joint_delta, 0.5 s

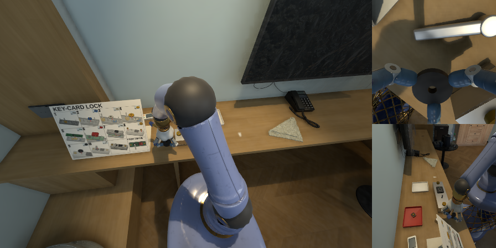R joints -41 26 -13 117 9 37 92, 417 198 46, 2 0 -100, 34 -94 1, 42, tips 0 -31 133, 25 14 132, -24 14 133. Torso joints 433. Camera 16 142 701, 62 -8 -78, -12 -99 0

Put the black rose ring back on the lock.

R572422466495478587408485t500502500i497498499m503498499
